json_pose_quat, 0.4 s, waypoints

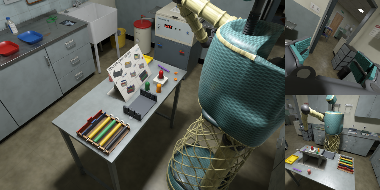R 399 -628 310, -15 -99 -7, -96 13 24, 112. Base. Camera -215 936 1105, 51 -50 -70, -70 -71 0
{"arm": {"position": [0.399, -0.628, 0.310], "rotation": [0.565, 0.540, -0.493, 0.381], "gripper": 0.112}, "base": [0.000, 0.000, 0.000]}

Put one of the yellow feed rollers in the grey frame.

{"arm": {"position": [0.398, -0.628, 0.309], "rotation": [0.565, 0.541, -0.493, 0.381]}, "base": [0.000, 0.000, 0.216]}
